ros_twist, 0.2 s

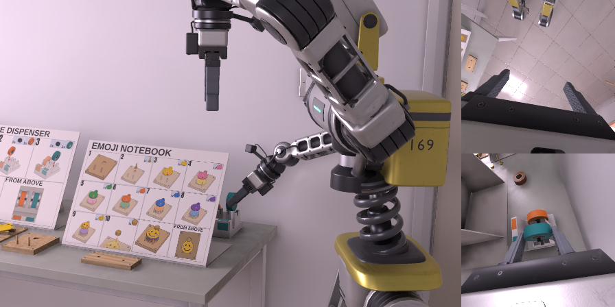R 224 -650 854, 67 -24 -71, -38 -92 -5, 53. L 321 117 1242, 0 0 -100, 0 100 0, 110. Base. Camera 361 1376 1400, -6 -98 -20, -100 6 2

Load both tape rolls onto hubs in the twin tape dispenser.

right_twist: {linear: {x: -0.002, y: -0.001, z: -0.074}, angular: {x: 0.00, y: 0.00, z: 0.00}}
right_gripper: {position: 0.043}
left_twist: {linear: {x: 0.000, y: 0.000, z: 0.000}, angular: {x: 0.00, y: 0.00, z: 0.00}}
left_gripper: {position: 0.110}
cmd_vel: {linear: {x: 0.000, y: 0.000}, angular: {z: 0.00}}
